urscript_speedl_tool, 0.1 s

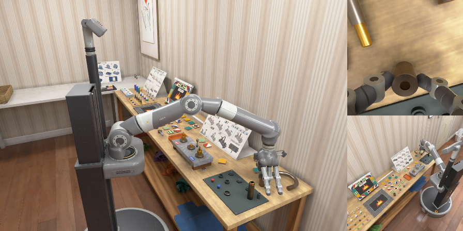R 455 781 1000, 0 100 -4, 8 -4 -100, 31, tips 0 -29 176, 30 115 165, 0 25 178, -30 118 163. Base. Camera 822, -1 39 92, 100 1 0

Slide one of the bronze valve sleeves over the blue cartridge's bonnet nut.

speedl(in_tool([-0.021, -0.008, -0.076, 0.00, 0.00, 0.00]), a=5)
rq_move(229)
set_thumb([0.000, 0.011, -0.001])
set_index([0.000, -0.015, 0.018])
set_middle([0.000, 0.000, 0.000])
set_ring([0.000, -0.022, 0.016])
set_base([0.000, 0.000, 0.00])
